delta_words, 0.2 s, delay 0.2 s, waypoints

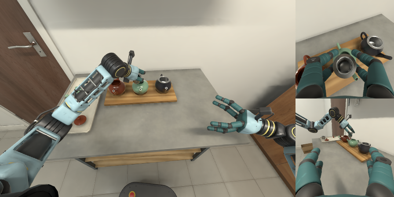R 266 364 252, -88 8 47, 47 -7 88, 112, tips 19 -66 131, 19 66 131, -19 66 131, -19 -66 131. L -58 368 500, 28 68 68, 93 0 -37, 29, tips 19 23 131, 19 -22 131, -19 -24 131, -19 24 131. Base. Camera 529, 0 74 67, 100 0 0

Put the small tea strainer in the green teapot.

R left 1 L right 10 down 10 away 20 ccw 1 open 1t500500500i500500500m500513497r500486496 B500500500
